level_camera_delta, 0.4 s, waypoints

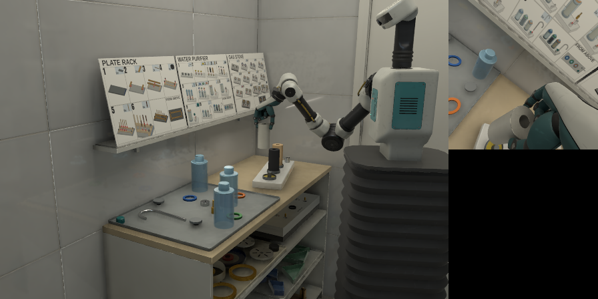R 178 354 1910, 0 100 0, -87 0 50, 32, tips 15 14 124, 15 77 125, 6 45 62, -10 43 56, -22 42 50. Base. Camera 654, 0 24 97, 100 0 0

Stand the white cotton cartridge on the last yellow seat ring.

R501499499500500500484t501517497i502483497m500499501r500500500l501499501 B490482462
